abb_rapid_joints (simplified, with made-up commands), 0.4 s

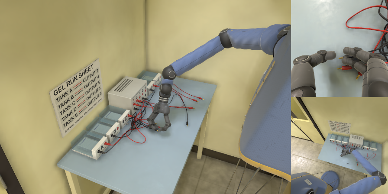R joints 65 50 -96 101 -47 5 143, 654 -149 22, -7 53 -84, 99 -10 -14, 16, tips 0 -21 159, 15 19 160, -15 17 158. Torso joints 907. Base. Camera 136 843 1016, 43 -71 -55, -86 -51 -2
MoveAbsJ [65.1,49.7,-96.0,101.3,-47.3,4.6,143.3], v10, fine, tool0;
g_MoveTo 16.4;
Set_thumb [0.0,-20.9,158.9];
Set_index [15.2,18.7,160.4];
Set_middle [-15.2,17.2,158.0];
Set_torso [907.2];
Set_base [0.0,0.0,0.0];

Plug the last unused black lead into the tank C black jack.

MoveAbsJ [65.8,48.7,-96.3,102.1,-47.6,4.3,145.3], v50, fine, tool0;
g_MoveTo 17.5;
Set_thumb [0.0,-21.3,158.2];
Set_index [15.2,18.9,160.4];
Set_middle [-15.2,19.6,161.3];
Set_torso [906.2];
Set_base [-0.1,-0.1,0.0];
